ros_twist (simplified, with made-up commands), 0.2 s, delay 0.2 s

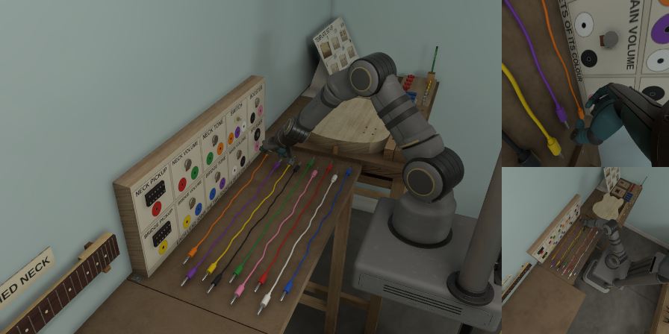R 544 -250 46, 0 -57 -82, 100 1 0, 15, tips 14 20 90, 14 59 92, 5 36 62. Base. Camera 65 917 797, 37 -76 -53, -90 -43 -2

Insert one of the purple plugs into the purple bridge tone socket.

twist: {linear: {x: -0.007, y: -0.004, z: -0.064}, angular: {x: -0.01, y: 0.16, z: 0.00}}
gripper: {position: 0.015}
thumb: {thumb_x: 0.000, thumb_y: 0.000, thumb_z: 0.000}
index: {index_x: 0.000, index_y: 0.000, index_z: 0.000}
middle: {middle_x: 0.000, middle_y: 0.000, middle_z: 0.000}
cmd_vel: {linear: {x: 0.000, y: 0.000}, angular: {z: 0.00}}
